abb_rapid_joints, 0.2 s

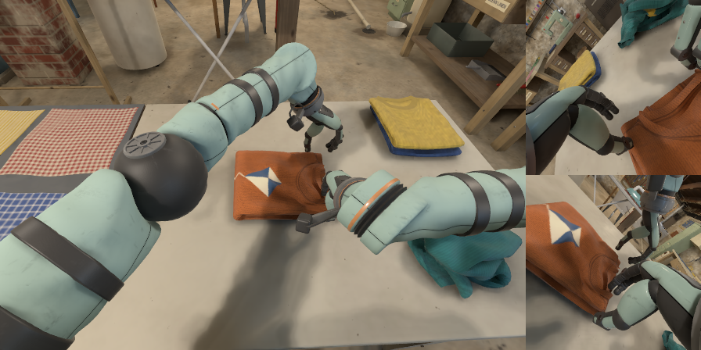R joints 78 62 -65 140 82 -123 142, 464 -149 44, 9 -1 -100, 99 -14 10, 40, tips 13 13 104, 18 66 106, 3 66 105. L joints 107 -2 -64 18 126 -77 -28, 616 -162 46, -1 7 -100, -11 99 7, 40, tips 12 -13 104, 18 -66 105, 3 -66 105. Torso joints 140. Base. Head -3 35. Camera 220 -7 441, 63 -4 -78, -5 -100 1
T_ROB_R: MoveAbsJ [78.4,61.9,-65.2,140.2,81.5,-123.4,141.7], vmax, fine, tool0;
T_ROB_R: g_MoveTo 40.3;
T_ROB_R: Set_thumb [12.7,13.0,104.5];
T_ROB_R: Set_index [17.6,65.9,105.6];
T_ROB_R: Set_middle [3.3,65.8,105.0];
T_ROB_L: MoveAbsJ [107.2,-1.6,-64.2,17.6,125.8,-77.2,-27.5], vmax, fine, tool0;
T_ROB_L: g_MoveTo 39.8;
T_ROB_L: Set_thumb [12.4,-13.3,104.5];
T_ROB_L: Set_index [18.1,-65.7,105.1];
T_ROB_L: Set_middle [3.4,-65.7,105.1];
Set_torso [140.4];
Set_base [0.0,0.0,0.0];
Set_head [-3.0,35.4];

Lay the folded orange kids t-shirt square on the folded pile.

T_ROB_R: MoveAbsJ [78.8,60.4,-66.7,139.8,81.9,-126.0,145.6], vmax, fine, tool0;
T_ROB_R: g_MoveTo 40.6;
T_ROB_R: Set_thumb [12.8,12.7,104.5];
T_ROB_R: Set_index [17.6,66.0,105.5];
T_ROB_R: Set_middle [3.4,65.9,105.0];
T_ROB_L: MoveAbsJ [108.4,-4.2,-63.4,12.1,126.6,-78.4,-30.1], vmax, fine, tool0;
T_ROB_L: g_MoveTo 39.9;
T_ROB_L: Set_thumb [12.6,-12.8,104.5];
T_ROB_L: Set_index [18.1,-65.8,105.0];
T_ROB_L: Set_middle [3.5,-66.0,105.1];
